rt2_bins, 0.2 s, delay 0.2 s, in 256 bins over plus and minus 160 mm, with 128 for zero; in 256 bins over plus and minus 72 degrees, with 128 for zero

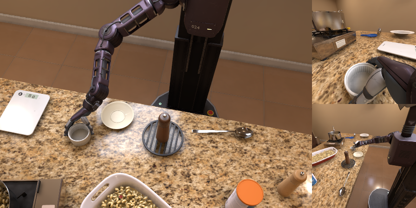R 633 -433 31, 63 20 -75, 27 -96 -3, 81, tips 13 -13 102, 18 99 98, 3 91 105, -11 87 102, -24 86 87. Camera 1196 -33 1168, -57 -8 -82, -19 98 4

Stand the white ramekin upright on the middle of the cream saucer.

0 128 128 128 128 128 128 53 128 147 130 128 117 131 128 121 128 128 126 129 128 128 128
